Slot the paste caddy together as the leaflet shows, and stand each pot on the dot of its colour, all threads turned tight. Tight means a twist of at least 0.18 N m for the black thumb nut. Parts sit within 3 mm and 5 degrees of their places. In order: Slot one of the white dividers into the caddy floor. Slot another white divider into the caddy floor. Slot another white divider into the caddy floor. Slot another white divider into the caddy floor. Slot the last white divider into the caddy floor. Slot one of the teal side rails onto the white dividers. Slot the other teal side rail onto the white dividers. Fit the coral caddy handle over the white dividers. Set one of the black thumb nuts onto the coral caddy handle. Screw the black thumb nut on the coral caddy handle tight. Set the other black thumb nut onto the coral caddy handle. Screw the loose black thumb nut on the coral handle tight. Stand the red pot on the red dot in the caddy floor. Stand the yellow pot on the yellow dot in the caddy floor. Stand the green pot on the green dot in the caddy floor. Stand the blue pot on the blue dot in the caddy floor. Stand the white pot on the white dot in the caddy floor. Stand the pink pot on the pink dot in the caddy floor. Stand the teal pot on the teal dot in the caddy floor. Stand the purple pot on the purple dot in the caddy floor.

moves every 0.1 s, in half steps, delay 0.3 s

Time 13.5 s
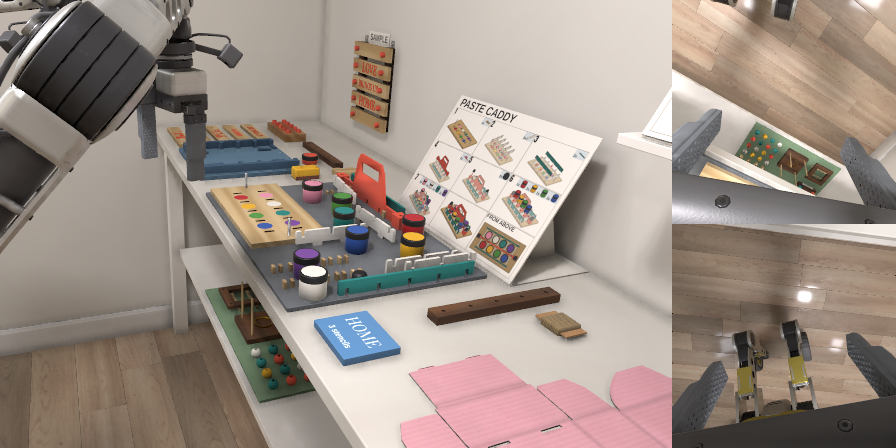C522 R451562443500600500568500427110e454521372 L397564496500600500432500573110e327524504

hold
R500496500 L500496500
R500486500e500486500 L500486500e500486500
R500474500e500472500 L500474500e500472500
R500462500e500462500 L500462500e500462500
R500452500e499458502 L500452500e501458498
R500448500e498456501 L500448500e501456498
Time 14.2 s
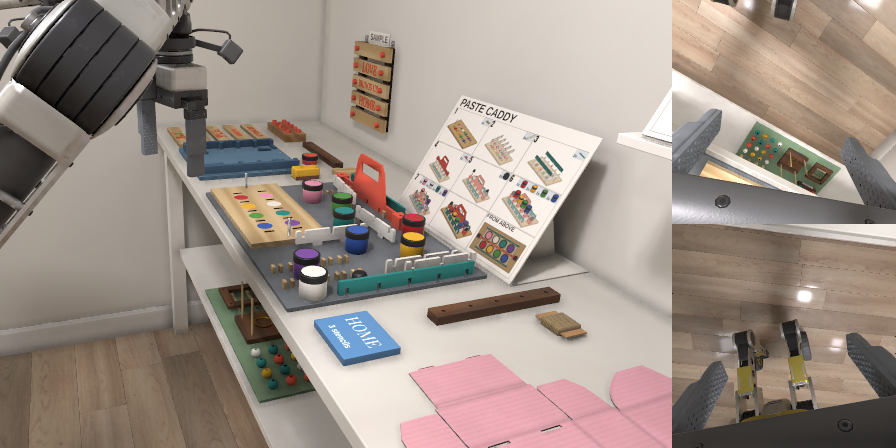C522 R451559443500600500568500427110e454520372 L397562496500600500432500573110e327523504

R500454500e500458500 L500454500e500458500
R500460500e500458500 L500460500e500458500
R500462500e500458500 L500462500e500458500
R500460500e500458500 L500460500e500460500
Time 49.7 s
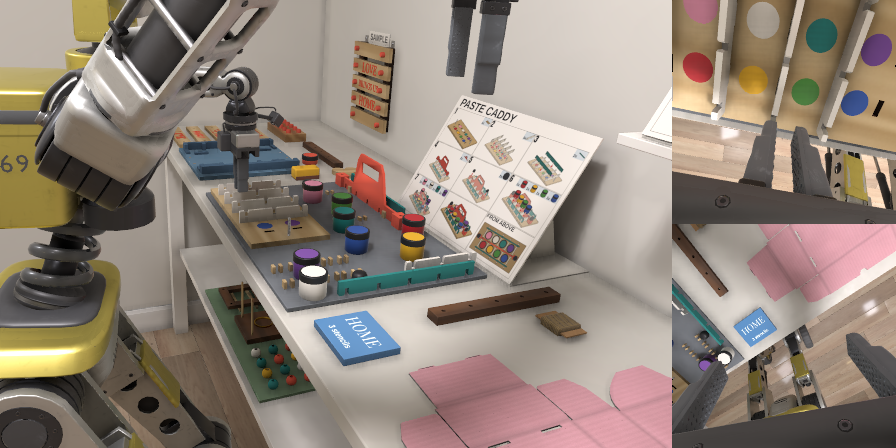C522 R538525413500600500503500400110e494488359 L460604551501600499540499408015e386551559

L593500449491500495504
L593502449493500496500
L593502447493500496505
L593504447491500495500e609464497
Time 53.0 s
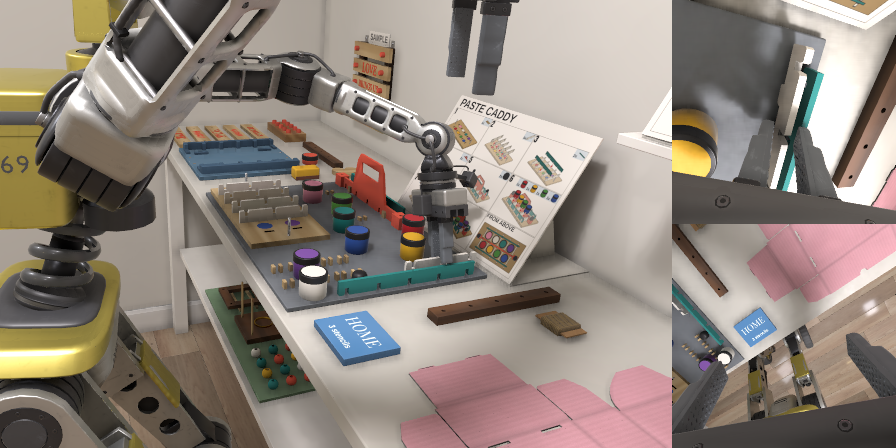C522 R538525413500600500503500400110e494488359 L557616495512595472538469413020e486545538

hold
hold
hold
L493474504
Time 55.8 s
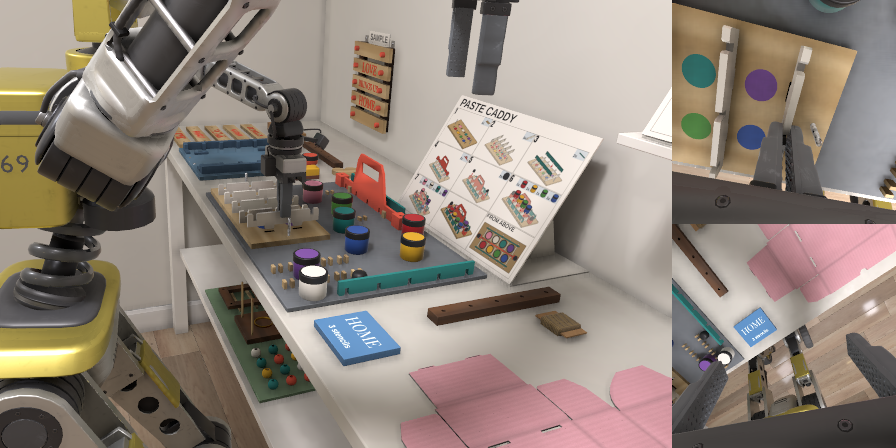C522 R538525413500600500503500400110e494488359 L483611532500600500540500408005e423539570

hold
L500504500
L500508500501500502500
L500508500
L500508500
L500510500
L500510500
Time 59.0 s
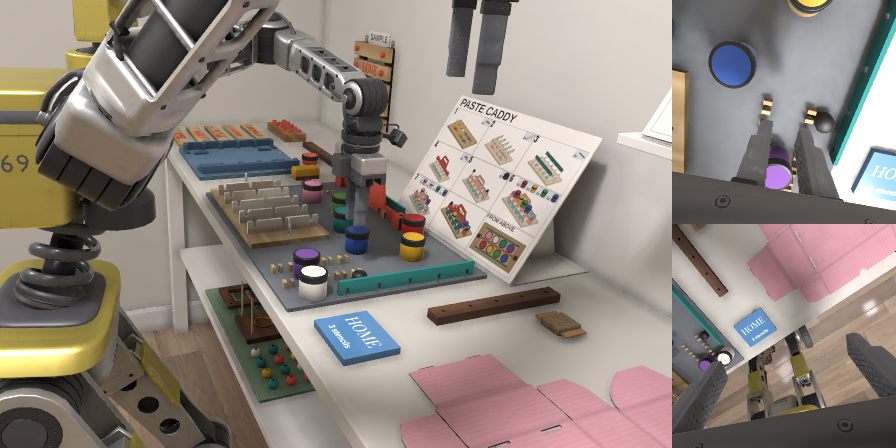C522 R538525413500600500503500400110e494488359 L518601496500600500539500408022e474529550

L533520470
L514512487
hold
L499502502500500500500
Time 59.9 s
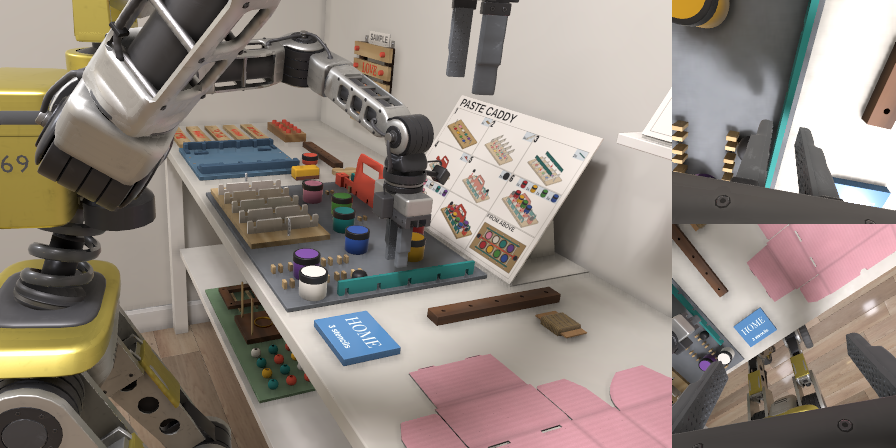C522 R538525413500600500503500400110e494488359 L534610481500600500539500408022e489535534

L502540501
L502534501
L500520500
L500506500
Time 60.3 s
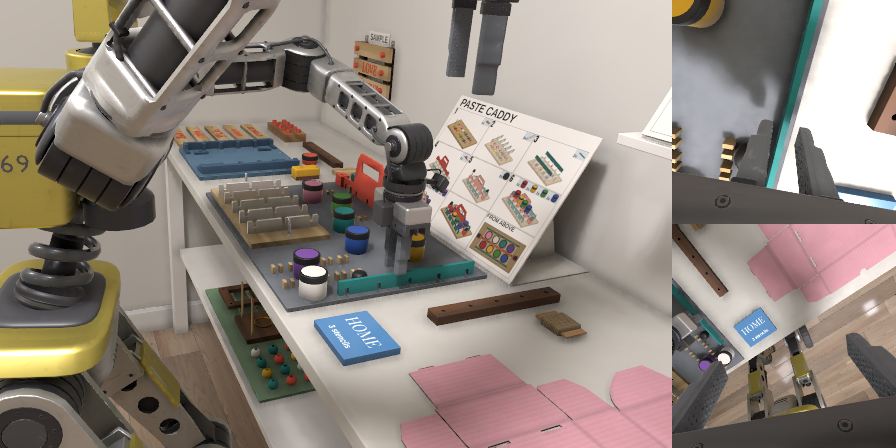C522 R538525413500600500503500400110e494488359 L534615481500600500539500408022e489537533

hold
L500500500500500500478
hold
hold
hold
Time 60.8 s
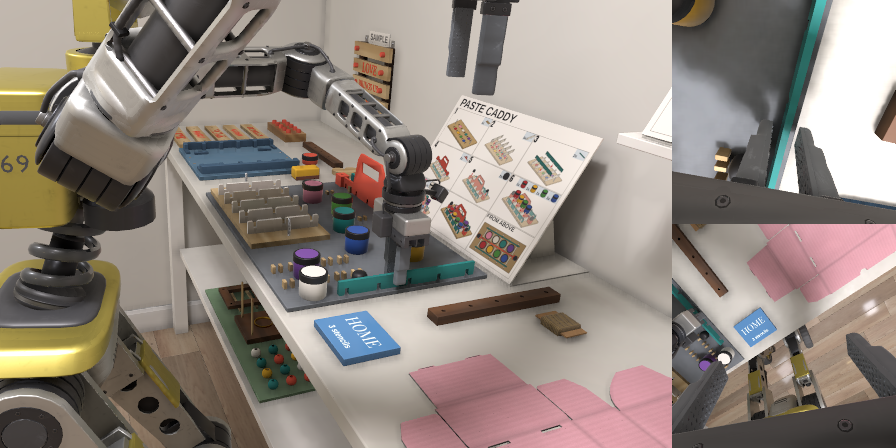C522 R538525413500600500503500400110e494488359 L534618481500600500539500408022e489540533

hold
hold
L498474501
L495448505500496500500
L480432519500486500500
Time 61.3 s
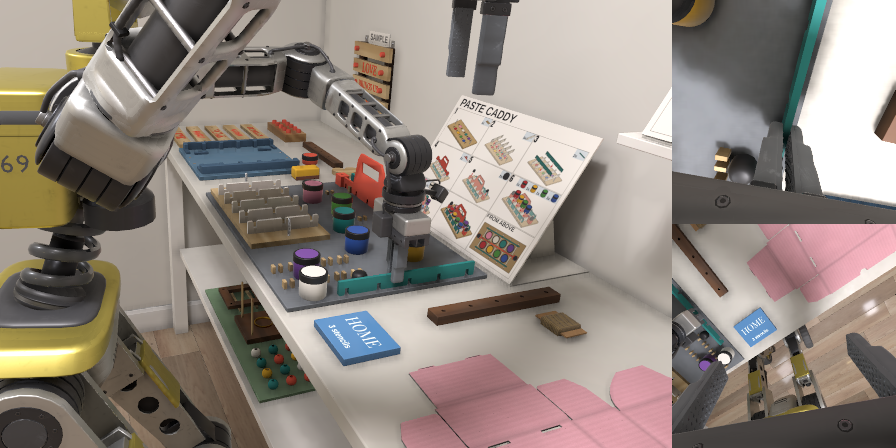C522 R538525413500600500503500400110e494488359 L534618481500600500539500408005e490540533

L459434535500476500500
L442450553500466500500
L429474563499458502500e438474568
L423488568499454502500
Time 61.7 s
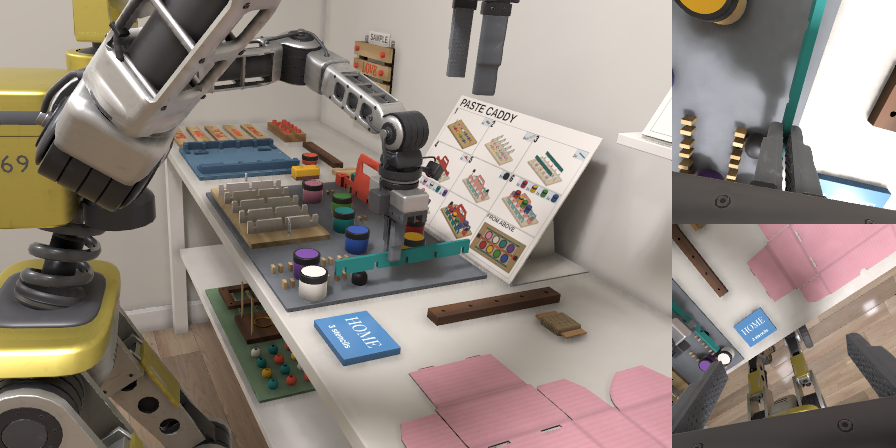C522 R538525413500600500503500400110e494488359 L531607484500600500546500411005e487535536

L423490568499452502500
L423492568501452502500
L423496568502452501500
L423498568500454500500
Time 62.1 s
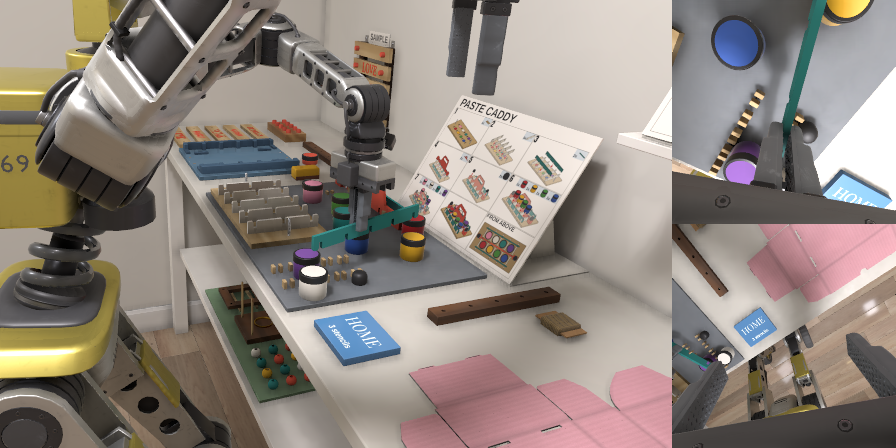C522 R538525413500600500503500400110e494488359 L516602497501600500571499430005e474529550

L425498569500454500500
L423502568501454502500
L423504568501454502500
L425506569500454500500
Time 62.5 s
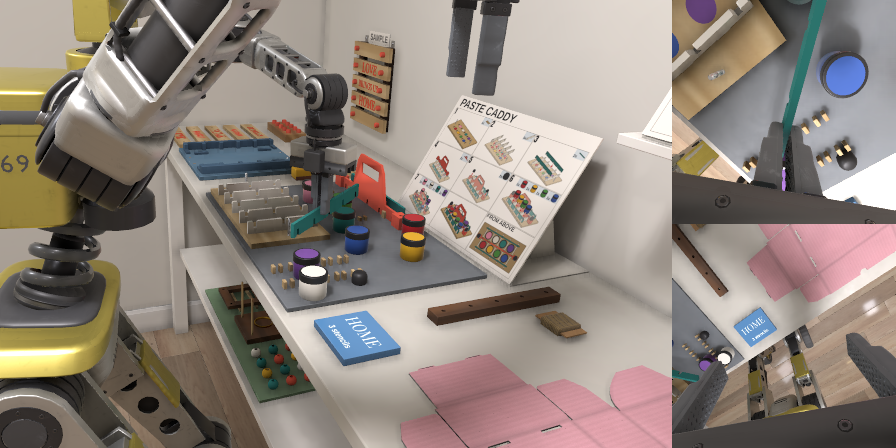C522 R538525413500600500503500400110e494488359 L501600510501600500589499455005e454530563

L425508569500452500500
L423510568499452502500
L423510568501454502500
L426512567502456501500e378548467
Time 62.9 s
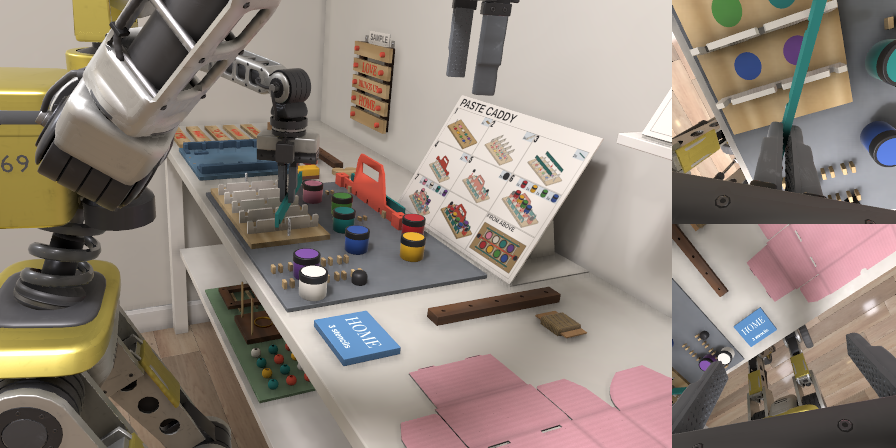C522 R538525413500600500503500400110e494488359 L482601527501600500600499493005e428536570

L431512562500458500500e391548458
L448516546500468500500e425534463
L467522530501480502500
L484518514
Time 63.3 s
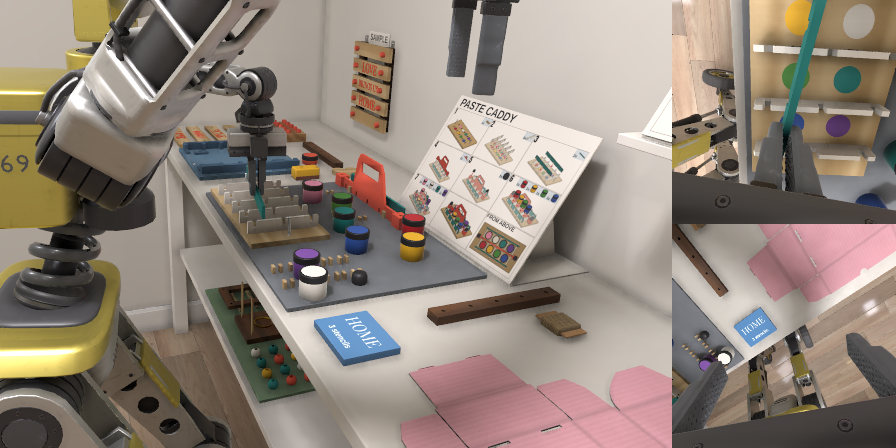C522 R538525413500600500503500400110e494488359 L466604541501600500596499527005e400546566

L496508505500498500500
L500502500
hold
hold
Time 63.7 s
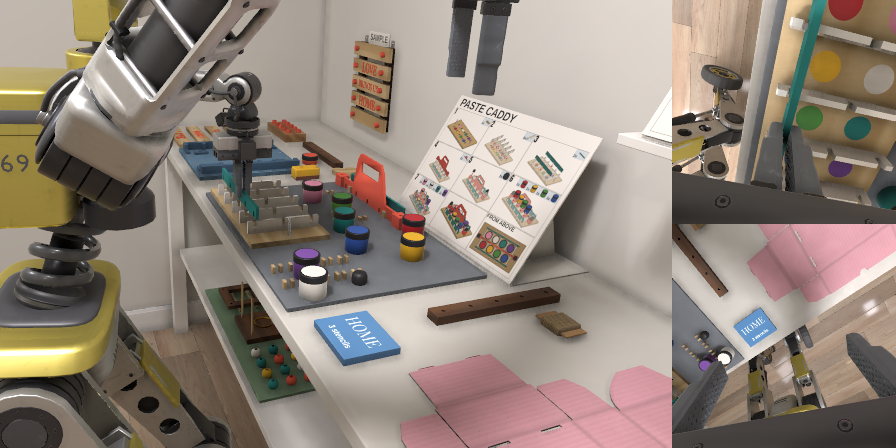C522 R538525413500600500503500400110e494488359 L460607547500600500592500540005e389551560

hold
L502506501
L502512501
L500514500
L500514500
L500514500
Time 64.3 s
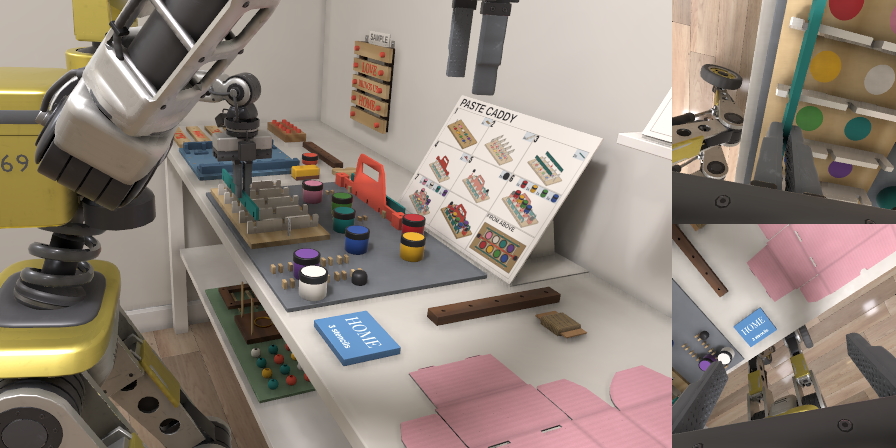C522 R538525413500600500503500400110e494488359 L460608547500600500592500540005e389551560

L500516500
L500518500
L500518500
L500518500
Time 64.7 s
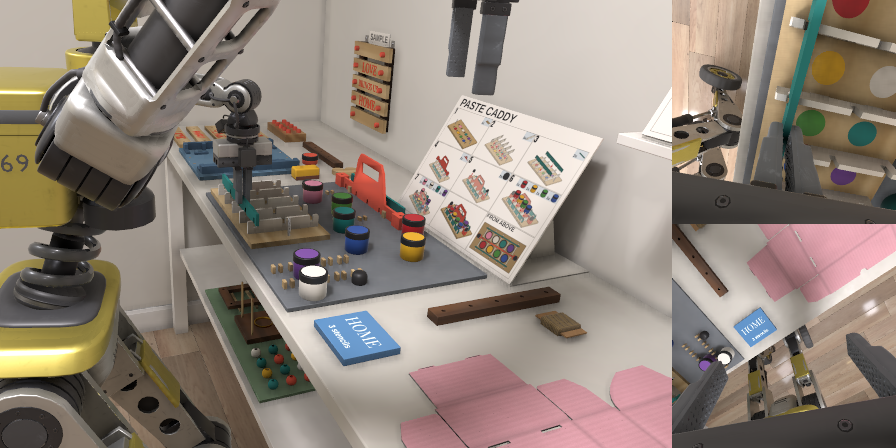C522 R538525413500600500503500400110e494488359 L460611547500600500592500540005e389550560

L500516500
L501510498
hold
hold
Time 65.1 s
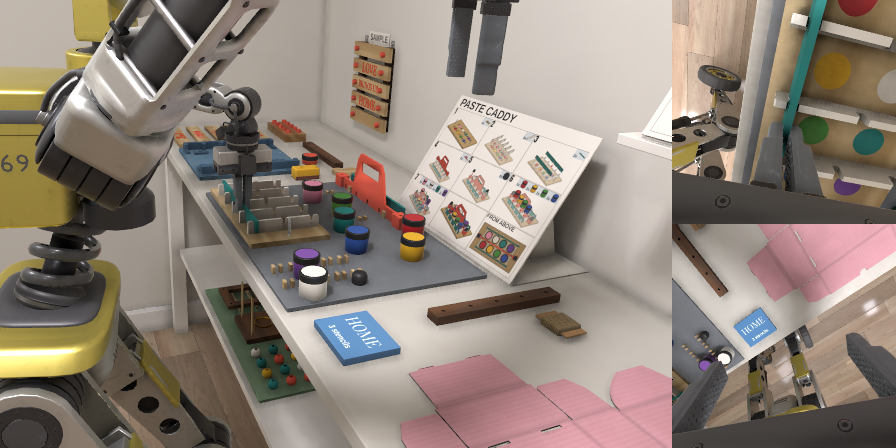C522 R538525413500600500503500400110e494488359 L460615547500600500592500540005e390550561

L501504498500500500510
hold
hold
hold
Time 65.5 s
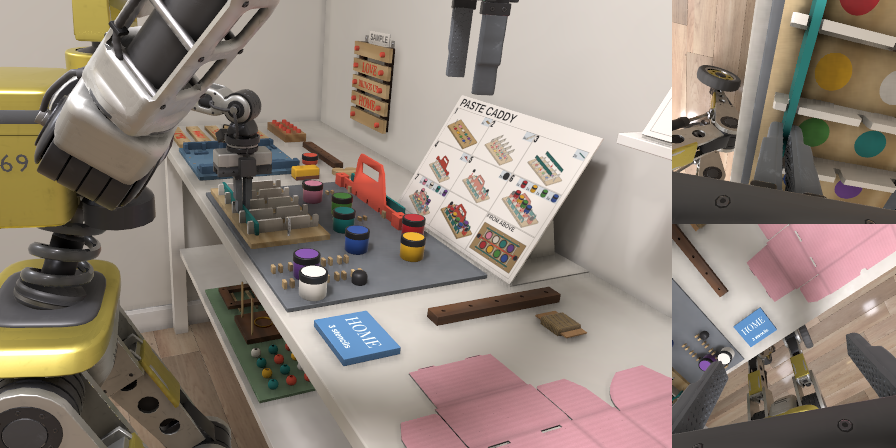C522 R538525413500600500503500400110e494488359 L460616547500600500592500540005e390549561

L500496500
L504474501
L512450503502500501500e503506503
L537440508504500501500e540494519
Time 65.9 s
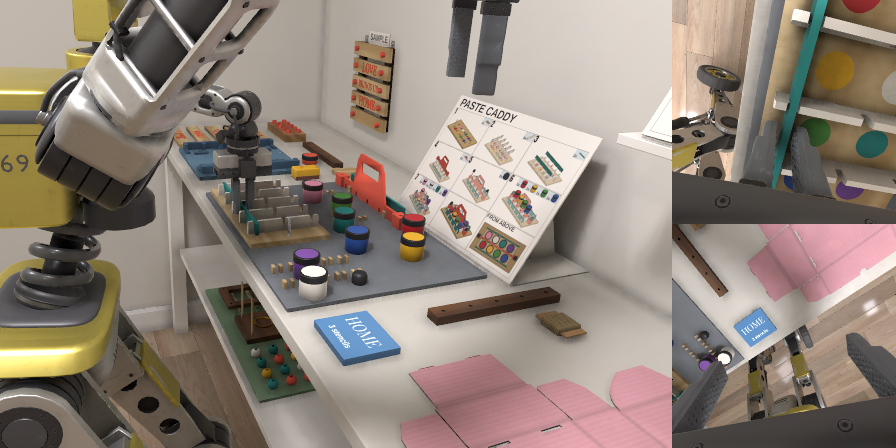C522 R538525413500600500503500400110e494488359 L460616547500600500592500540015e390549561

L565442514505500504500e577478536
L586454519507500504500
L596466522507500504500
L598472521508500502500
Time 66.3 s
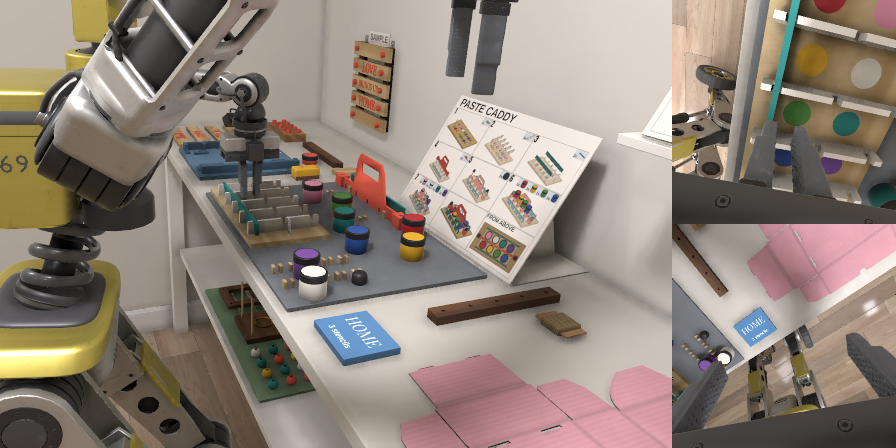C522 R538525413500600500503500400110e494488359 L466606548500600502592499540015e393549563

L598474521508500502500
L600476521508500502500
L600478521508500502500
L600482521510500503500e602462482
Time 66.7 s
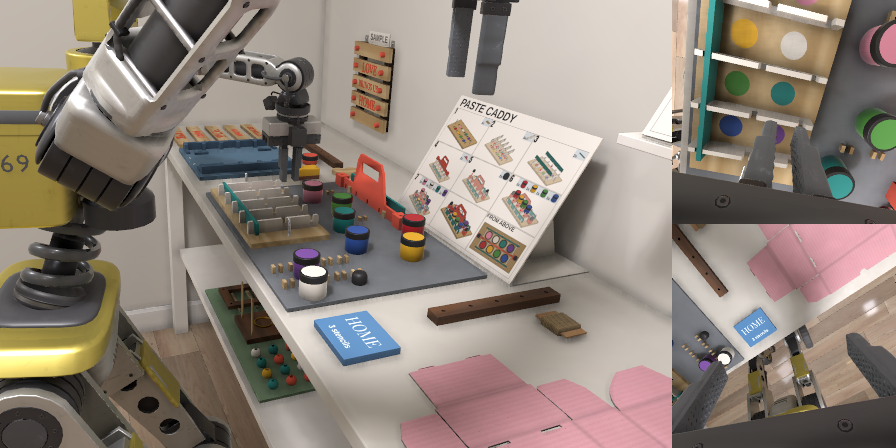C522 R538525413500600500503500400110e494488359 L486598553497600508592500540015e416540570

L602484522510500503500
L602486522508500502500
L602490522508500502500
L601494524510500503500
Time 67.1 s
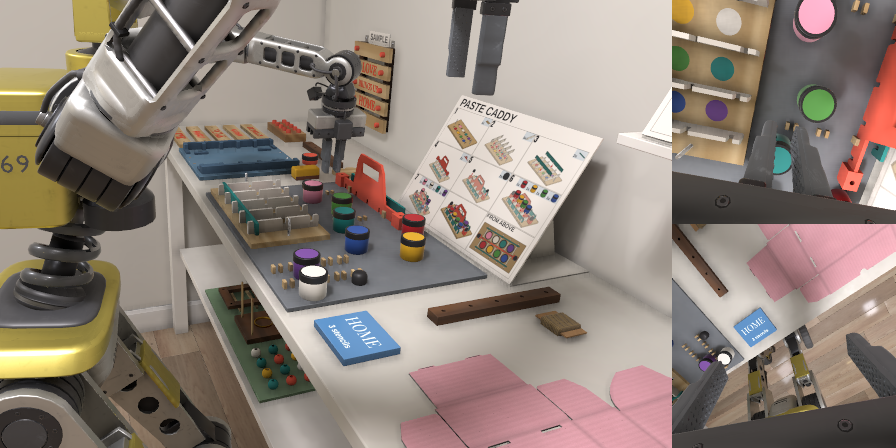C522 R538525413500600500503500400110e494488359 L508594557494599514592500540015e439532568

L599500525510500503500
L588518526508500502500
L573538528508500502500
L548556530
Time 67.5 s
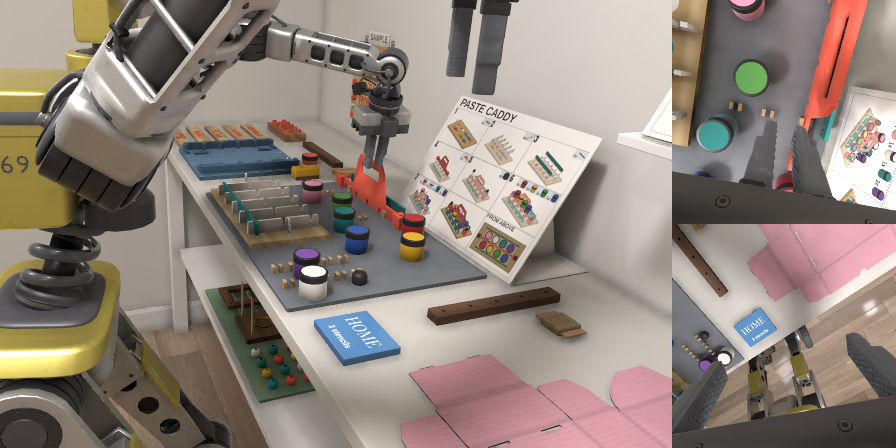C522 R538525413500600500503500400110e494488359 L530592562491598519592500540015e461528559

L526566528
L506564522
L498554516502502501500
L497534510
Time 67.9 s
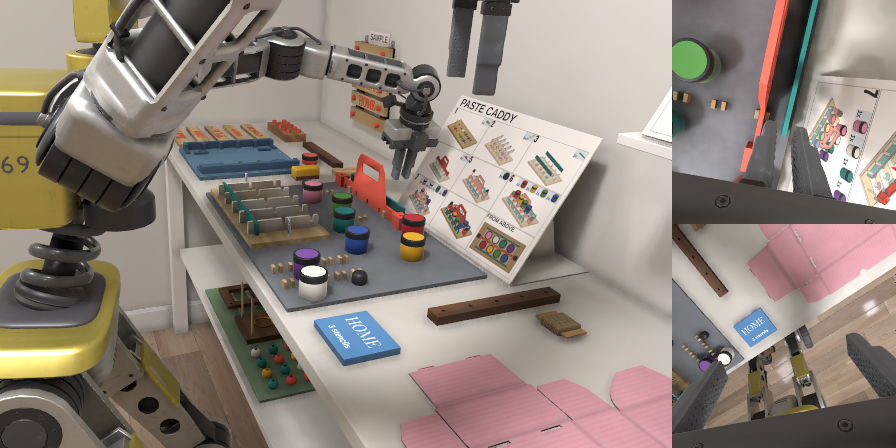C522 R538525413500600500503500400110e494488359 L544601567490597523592500540015e478535547

L498514506
hold
hold
L500500500
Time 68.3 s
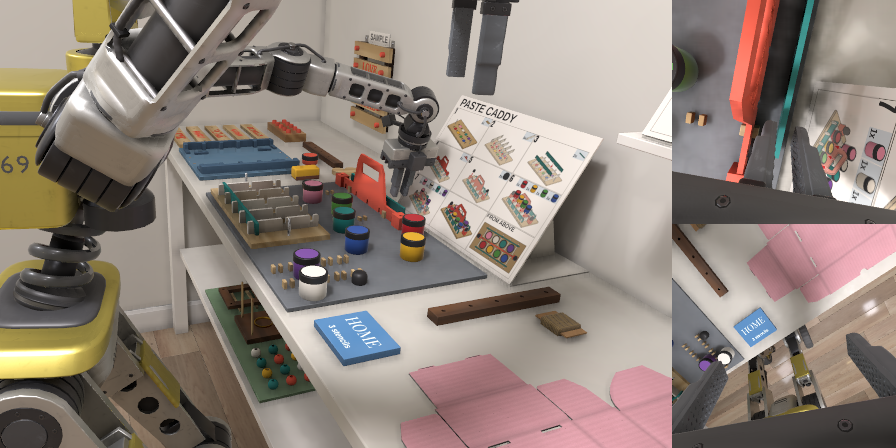C522 R538525413500600500503500400110e494488359 L544610570489597524592500539015e481541545

hold
L500504500
L497516503
L496530507
L495536509
L496534507
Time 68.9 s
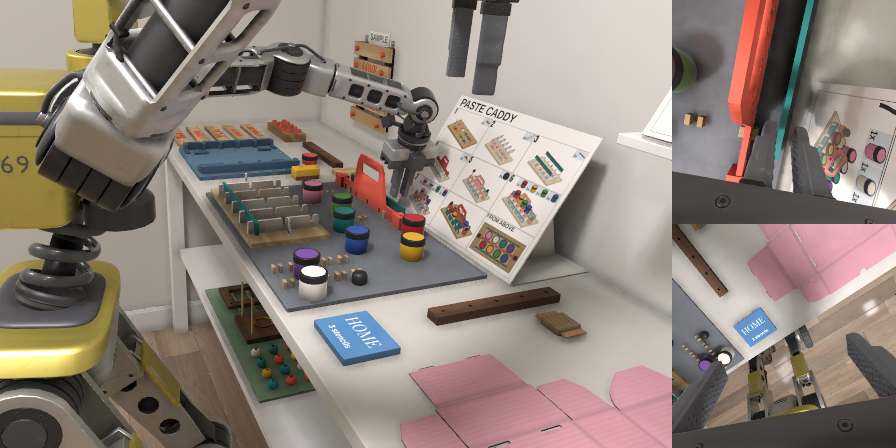C522 R538525413500600500503500400110e494488359 L544611571490597524592500539015e480542545

L499520504
hold
L500500500
L498500501500498500485
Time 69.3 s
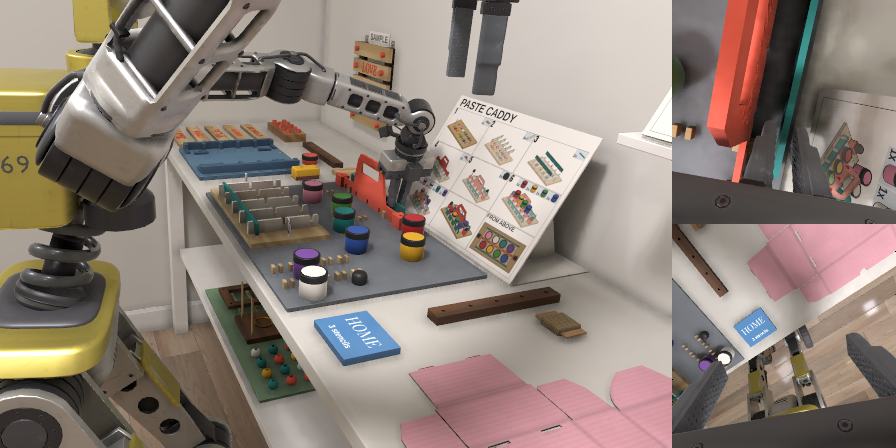C522 R538525413500600500503500400110e494488359 L543618572489597524592500539015e481545545

L499500502
L500500500500500500500
hold
hold
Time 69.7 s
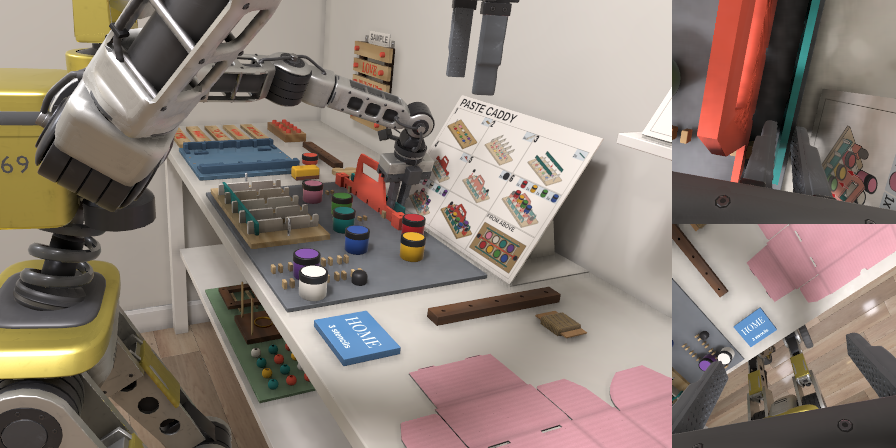C522 R538525413500600500503500400110e494488359 L543618572490597524592500540014e481546544

hold
L500474500
L500444500
L500416500
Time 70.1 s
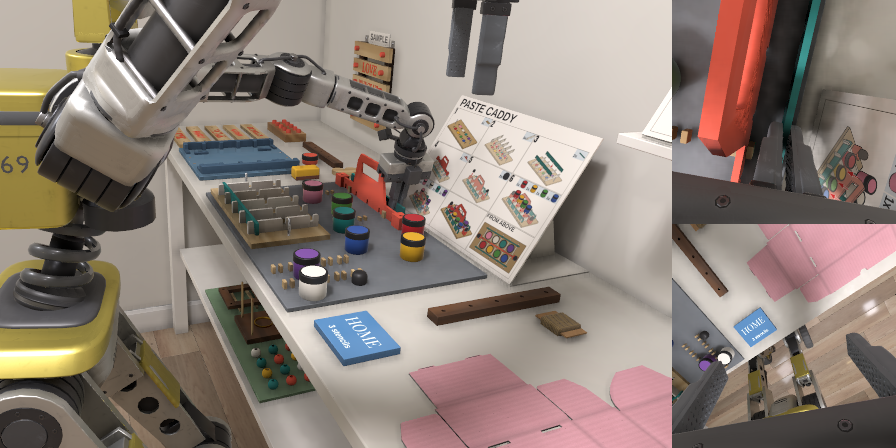C522 R538525413500600500503500400110e494488359 L543618572490597524592500540005e481546544

L500404500
L496396499e490442508
L488400492
L460428479
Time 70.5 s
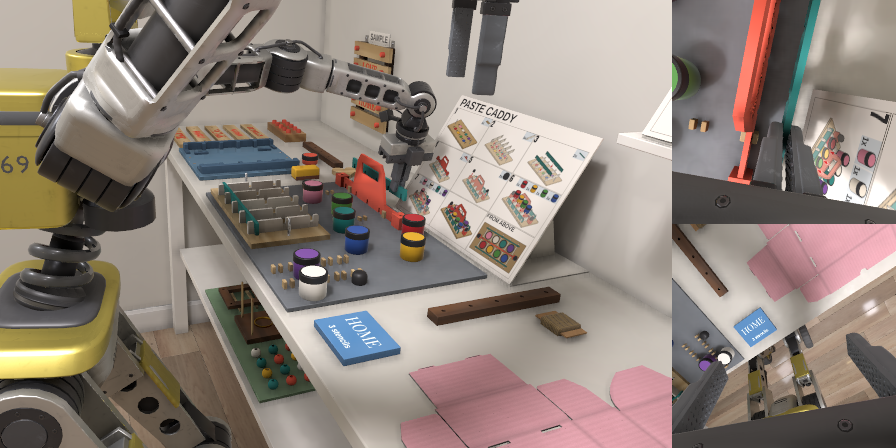C522 R538525413500600500503500400110e494488359 L543605572490597524592500540005e479540547

L435462464
L420498457
L415526454
L414540451
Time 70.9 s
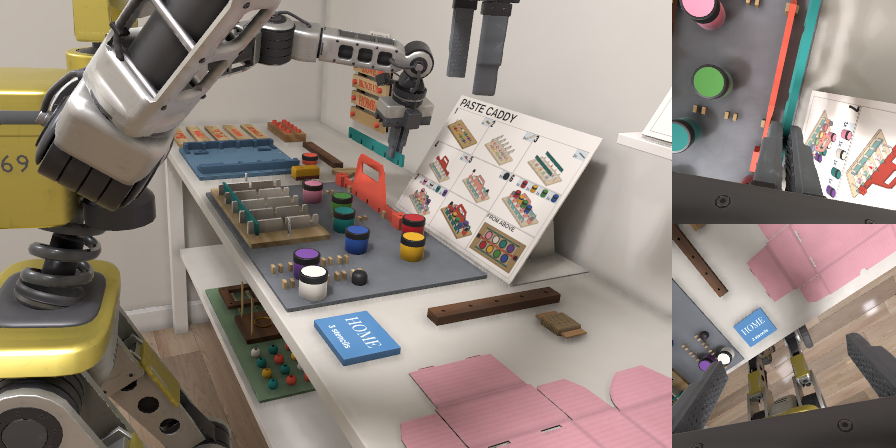C522 R538525412500600500503500400110e494488359 L537587569490597524592500540005e473528551

L414544450
L414544451
L416542452e446512523
L416542452e452512518
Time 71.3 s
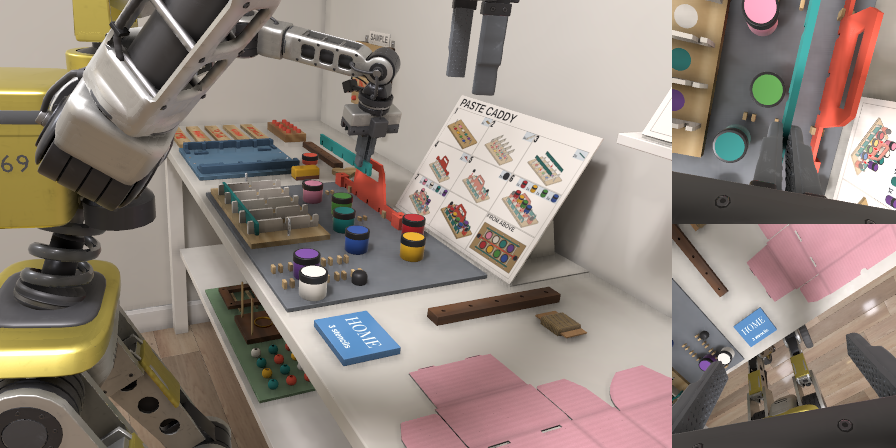C522 R538525413500600500503500400110e494488359 L519592559490597524592500540005e457527561

L421540454e456516515
L439540465e470518510
L460536479e486512505
L480524490
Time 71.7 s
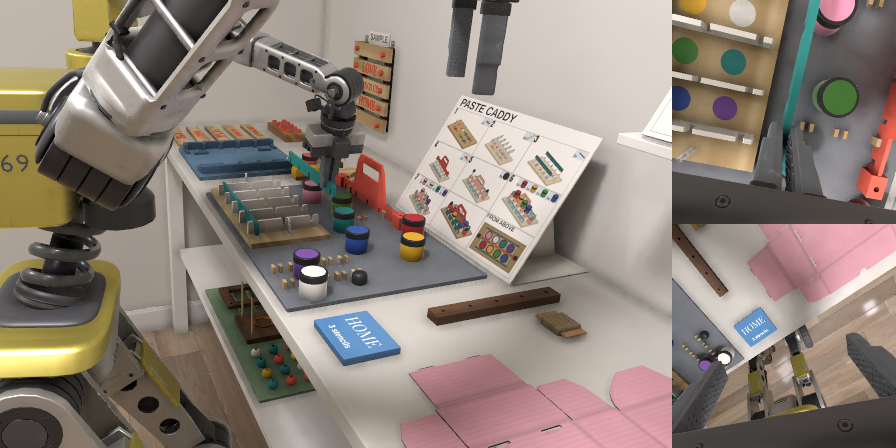C522 R538525413500600500503500400110e494488359 L501601549490597524592500540005e445530566

L495512496
hold
hold
L500500500
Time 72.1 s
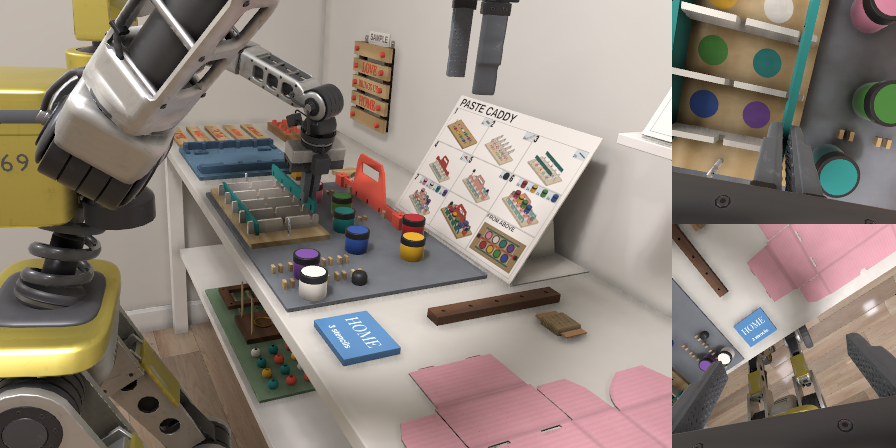C522 R538525413500600500503500400110e494488358 L494607544490597524592500540005e441533568

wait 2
L499504502
L499508502502498499500
L499510502
L500512500
L500514500
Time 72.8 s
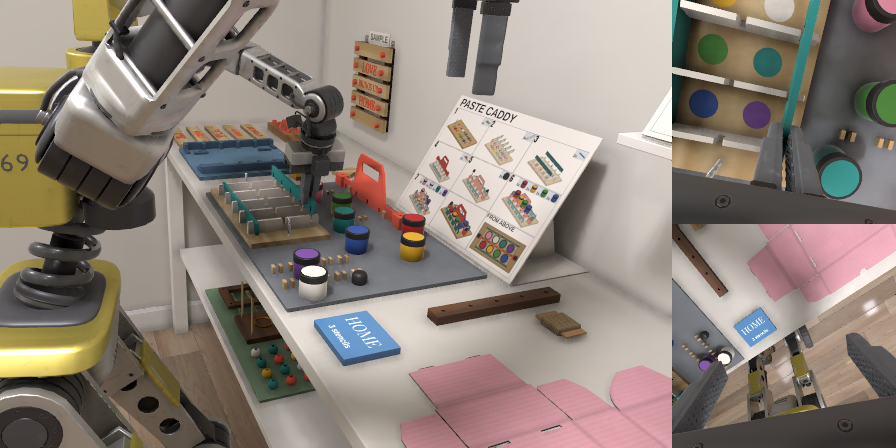C522 R538525413500600500503500400110e494488358 L494608544490597524592500540005e441533568

L500518500
L500518500
L500518500
L500516500e502512501
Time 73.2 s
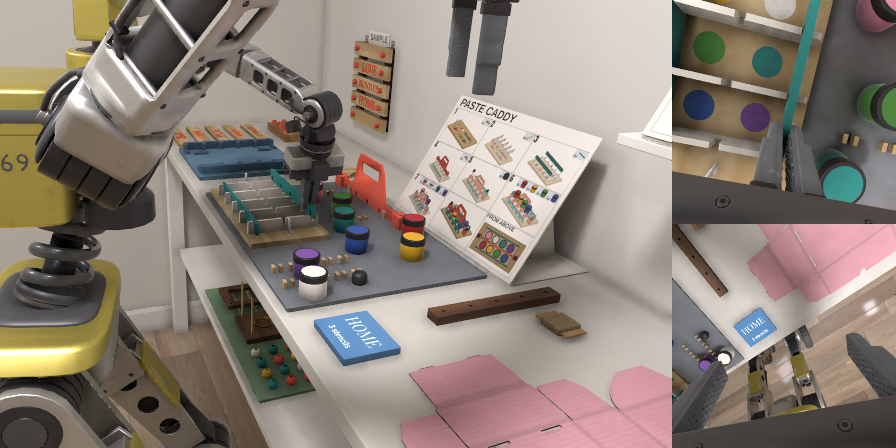C522 R538525413500600500503500400110e494488358 L494611545490596525591499541005e442534568

L501516498498500499500e498518501
Re497496503 L500510500
hold
hold
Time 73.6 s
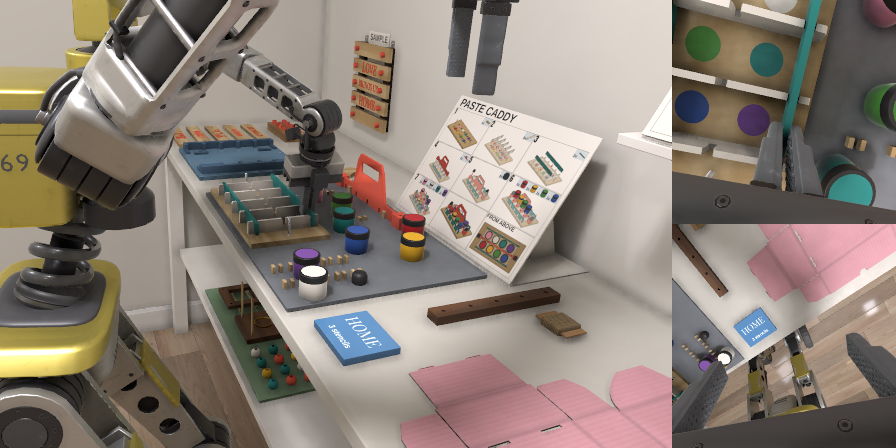C522 R538525413500600500503500400110e494488358 L494614545490596525591499540005e443536568

L500502500
L500502500500500500510
hold
hold
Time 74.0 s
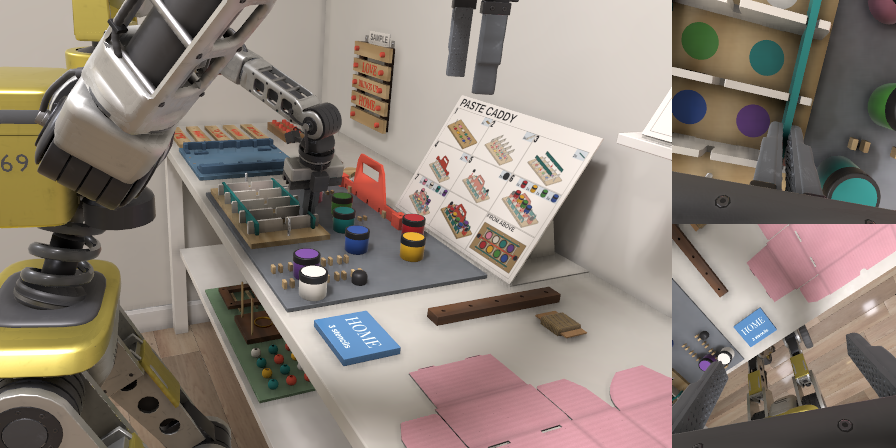C522 R538525413500600500503500400110e493488359 L494616545490597524591499541005e442537568

hold
L500496500
L502476501
L505452504
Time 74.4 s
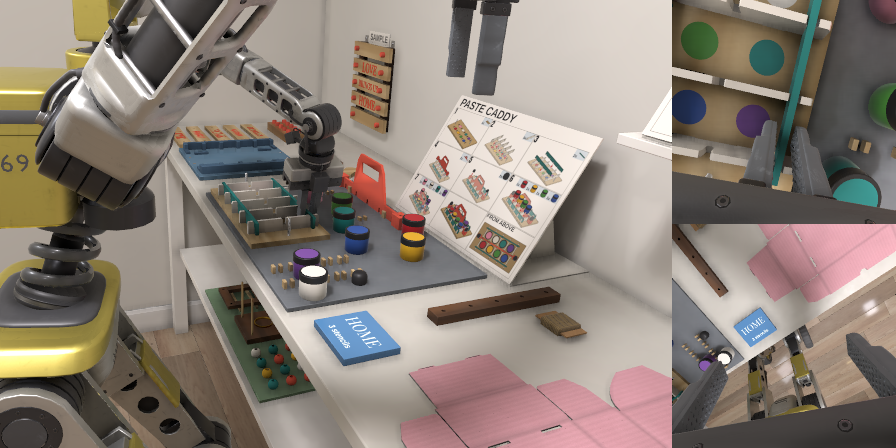C522 R538525413500600500503500400110e493488359 L494616545490597524591499541015e443537568

L516434517496500499500
L528428535494500498504
L544440551490500497500
L557460563489500495506
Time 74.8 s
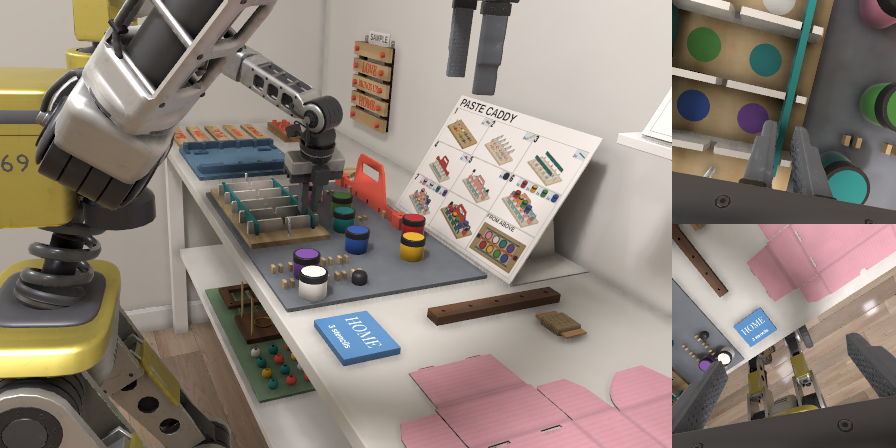C522 R538525413500600500503500400110e493488359 L494611545490597524591499541015e441535568

L563472571489500495500
L565476574489502495500
L565478572487502494500
L565478572487500494500
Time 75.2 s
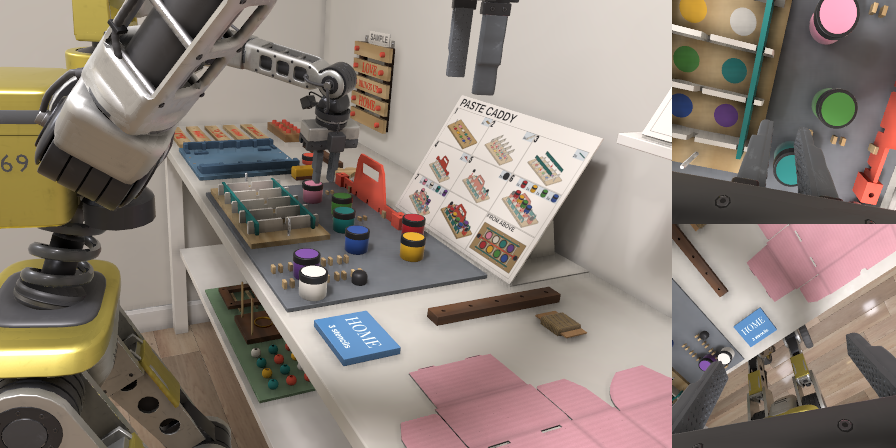C522 R538525413500600500503500400110e493488359 L503598555493598517591500541021e439533568

L563478571489500495500
L562478569489500493500
L551482557491500494500
L538488544495500496500
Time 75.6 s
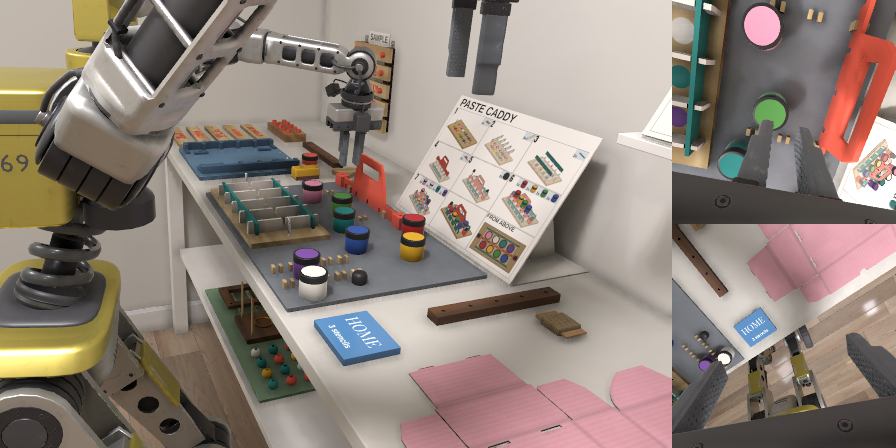C522 R538525413500600500503500400110e493488359 L517593571496600508592501540021e447532566

L520496524
L508500508500500500500
hold
L500502500
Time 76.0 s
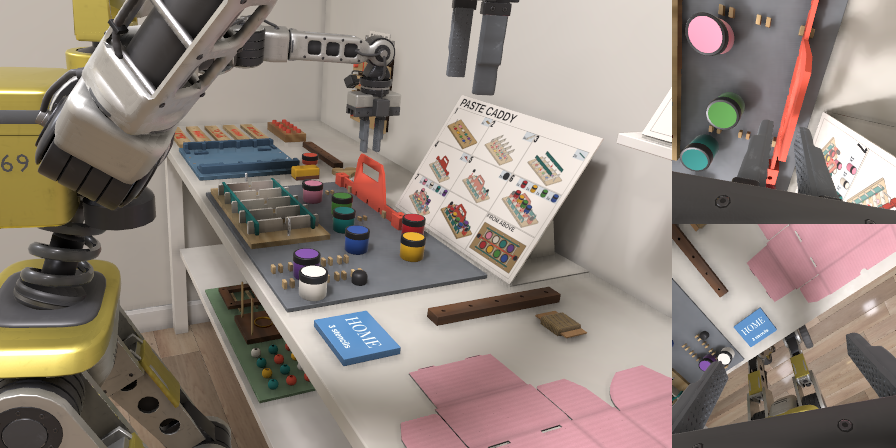C522 R538525413500600500503500400110e493488359 L527589582500600501592500540021e460532561

hold
hold
hold
hold
